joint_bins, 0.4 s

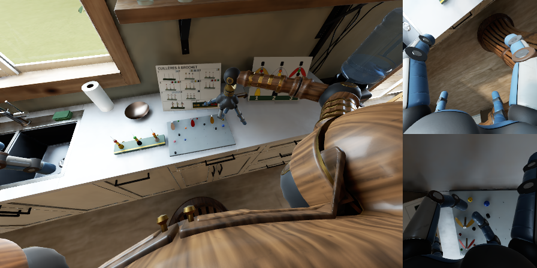R joints 64 79 -100 110 76 -84 -81, 619 -344 68, 0 0 -100, -62 79 0, 21, tips 0 -21 163, 143 0 160, 1 20 162, -146 0 157. L joints 100 101 -38 144 -40 107 -24, 265 359 485, 0 0 -100, 15 -99 0, 195, tips 0 110 179, 110 0 179, 0 -110 179, -110 0 179. Torso joints 428. Base. Camera 101 -21 749, 52 -17 -84, -30 -95 0

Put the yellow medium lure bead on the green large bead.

127 119 115 120 116 138 126 28 128 128 128 128 128 128 128 128 128 128 128 128 128 128 128 128 128 128 128 255 128 128 128 128 128 128 128 128 128 128 128 128 128 128 128 128
